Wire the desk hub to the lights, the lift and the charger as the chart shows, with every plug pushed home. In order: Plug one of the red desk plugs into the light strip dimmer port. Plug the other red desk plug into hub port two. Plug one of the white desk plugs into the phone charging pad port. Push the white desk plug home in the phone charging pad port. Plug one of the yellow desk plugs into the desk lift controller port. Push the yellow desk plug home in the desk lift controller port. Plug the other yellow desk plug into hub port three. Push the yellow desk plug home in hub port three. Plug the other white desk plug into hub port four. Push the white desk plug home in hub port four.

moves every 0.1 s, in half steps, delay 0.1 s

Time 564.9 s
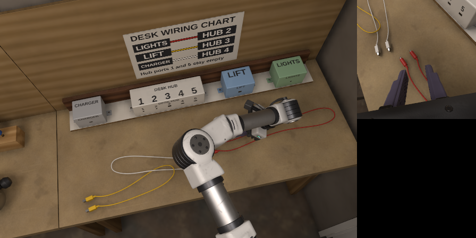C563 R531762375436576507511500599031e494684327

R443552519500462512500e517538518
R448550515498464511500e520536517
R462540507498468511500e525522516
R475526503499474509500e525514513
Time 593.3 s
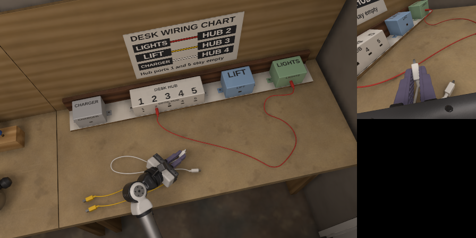C563 R485768357565533569573499432011e486780241

R466476502509462482500
R465476504509462482500
R465480504509462482500
R465480504507464481500
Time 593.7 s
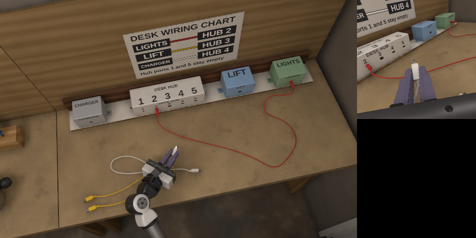C563 R478763358548521585587492452011e498786239

R465480504507464481500
R463482503508464484500
R462484504508462484500
R462482504509462482500
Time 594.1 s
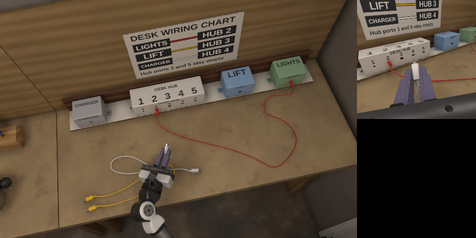C563 R471759358528512595595482475011e510791243

R462482504509462482500
R462484504509464482500
R462486504506464483500
R462486504507462481500
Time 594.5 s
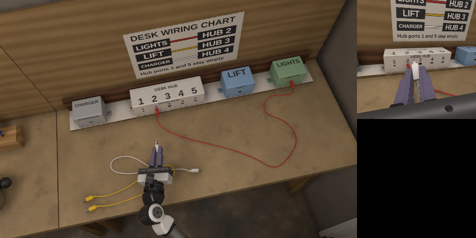C563 R463756359503504600596471498011e525795251

R462486504509462482500
R461486506509462482500
R459488505508462484500e537496535
R459488505508462484500e535494538
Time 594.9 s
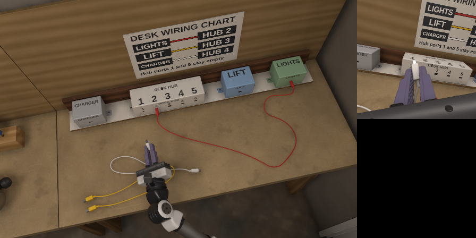C563 R455753360478500598589458520011e535795260

R461490506507464481500e539490548
R461490506507464481500
R462490504509462482500
R465494507508462484500
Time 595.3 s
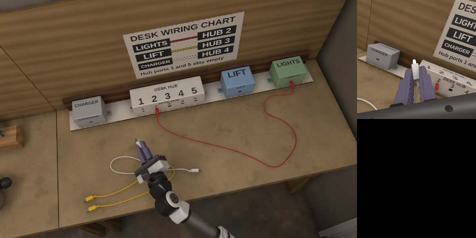C563 R447751361454500589575446539011e542793269

R477496507507468485500
R482498506505474489500
R486500503496484500500e535468557
R483502504485494509500e511478542
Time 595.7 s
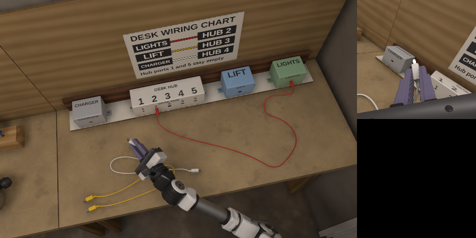C563 R441750363436502577559437551011e554786285

R476504504475500517500e490488531
R469508504471502524500e478490528
R464512506467502527500e473490528
R461514506467502527500e471490527
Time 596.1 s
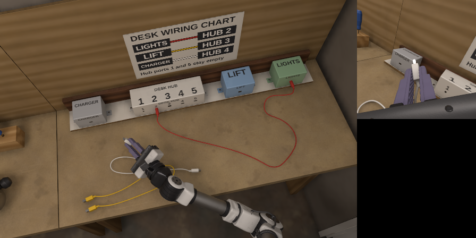C563 R437750363433505574563452560011e554783292

R458516507467502527500e472488530
R458516507469502528500e475484532
R460516508469502528500e479478537
R462518507467502527500e483472542
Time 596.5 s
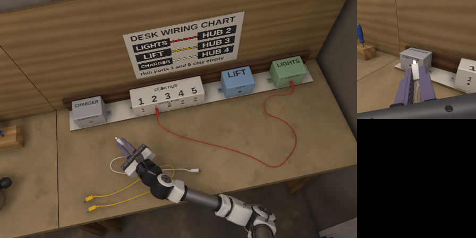C563 R428753365433509574571479567011e548780298

R461520506467502527500e486466548
R460520508467502527500e488460554
R460518508467502527500e489450559
R461518509467502527500e490438565
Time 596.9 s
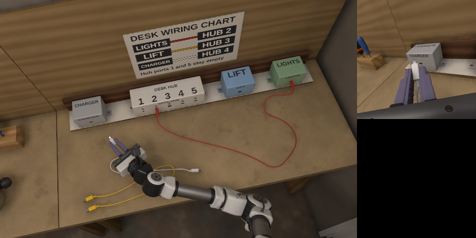C563 R420757367432513572573508568011e545774308

R463520510467502527500e489426571
R463522510467500527500e487412577
R462522512467500527500e481406573
R464520513467502527500e474408561
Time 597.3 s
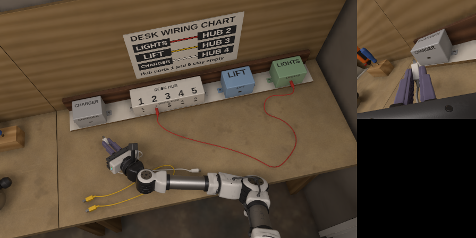C563 R413761369430515570570536562011e543760321

R464520513464502527500e468428544
R464522513464502527500e467460522
R465524514465502525500e470494503
R468522513468502525500e474522489
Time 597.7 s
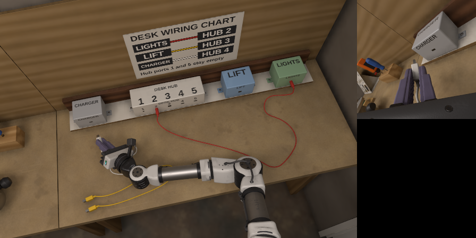C563 R405764371428517567561562550011e537746330

R479516508480500516500
R491506504493500507500
hold
hold
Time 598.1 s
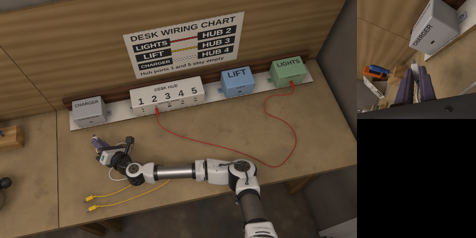C563 R401768373426518565553575539011e533749329

hold
R489510507486500510500
R476518516473502521500
R470526521467502527500
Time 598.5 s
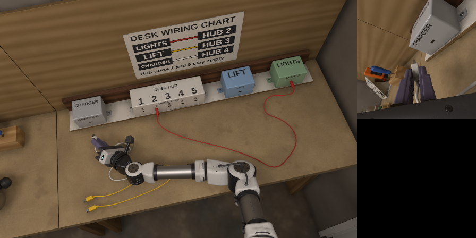C563 R399768374425518564549580535011e533750328

R471526524469502528500
R474526526469502528500
R477524526467502527500
R480524528467502527500
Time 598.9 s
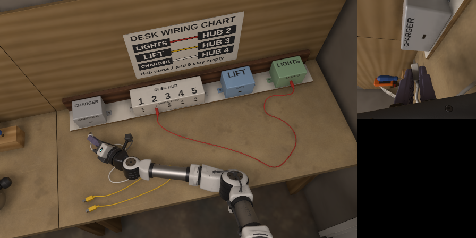C563 R393774379422518561533593515011e527758323

R484522525467502527500
R491516522472502522500
R497510517478502520500
R499504509488502511500
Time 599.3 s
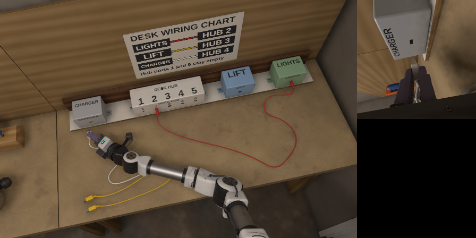C563 R390777384420517558516598494011e522762319

R499502502495500504500
hold
hold
R502500501
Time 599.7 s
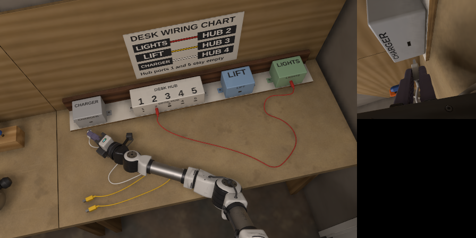C563 R390778385420516557513599491011e521763317

Re501492506
Re505482515
Re505472522
Re505468526
Re502470523
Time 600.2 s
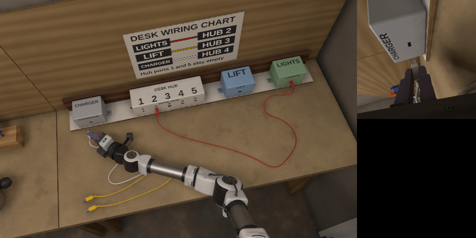C563 R391778385420516557513599491011e522760320

hold
hold
hold
R502500520500502500500
